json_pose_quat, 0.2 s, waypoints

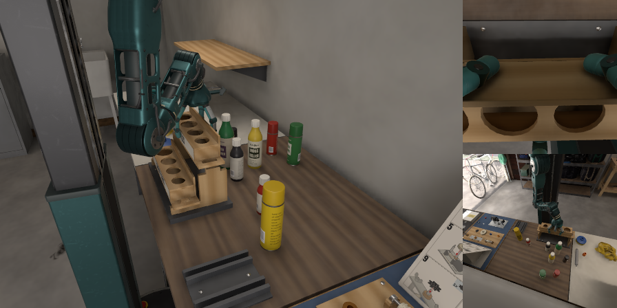R 210 200 203, 0 0 -100, -40 -92 0, 99, tips 0 -53 153, 49 28 153, -56 32 155. Base. Camera 61 -741 619, 24 85 -47, 96 -28 -1
{"arm": {"position": [0.210, 0.200, 0.203], "rotation": [0.001, -0.979, 0.202, 0.001], "gripper": 0.099, "thumb": [0.000, -0.053, 0.153], "index": [0.049, 0.028, 0.153], "middle": [-0.056, 0.032, 0.155]}, "base": [0.000, 0.000, 0.000]}

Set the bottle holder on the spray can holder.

{"arm": {"position": [0.216, 0.198, 0.199], "rotation": [0.001, -0.979, 0.202, 0.002], "gripper": 0.085, "thumb": [0.000, -0.047, 0.152], "index": [0.042, 0.024, 0.153], "middle": [-0.037, 0.021, 0.155]}}
